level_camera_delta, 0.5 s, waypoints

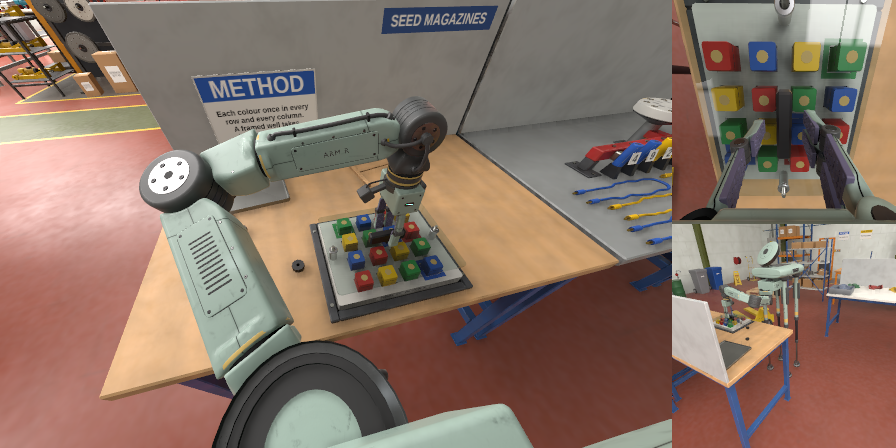R 124 399 346, 0 100 0, -24 0 97, 48. Base. Camera 497, 0 74 68, 100 0 0

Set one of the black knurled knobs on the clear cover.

R442466488500479500500 B500500500
